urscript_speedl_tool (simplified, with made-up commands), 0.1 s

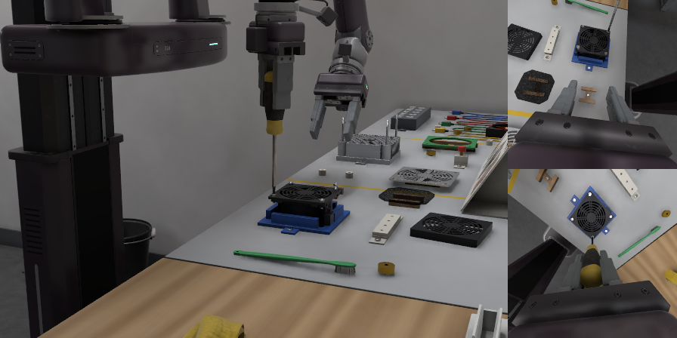R 34 136 1049, -1 100 0, 49 1 -87, 30. L 147 221 1239, -26 74 -62, -92 1 40, 55. Base. Camera 1163, 0 23 97, 100 0 0

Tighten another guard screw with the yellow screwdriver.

right: speedl(in_tool([0.000, 0.001, -0.009, -0.01, 0.00, 0.10]), a=5)
right: rq_move(255)
left: speedl(in_tool([0.000, 0.000, 0.000, 0.00, 0.00, 0.00]), a=5)
left: rq_move(105)
set_base([0.000, 0.000, 0.00])
